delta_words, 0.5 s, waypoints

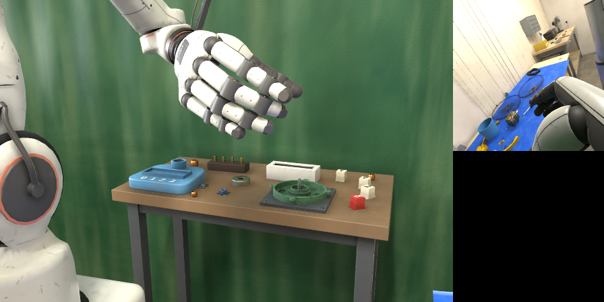R 79 58 562, 85 46 -26, -27 -4 -96, 133, tips 21 -15 175, 28 148 177, 6 130 177, -18 139 174, -40 144 147. Camera 315, -1 24 97, 100 3 0

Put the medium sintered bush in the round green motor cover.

R close 36i494500499m503432432r503418422l509411440
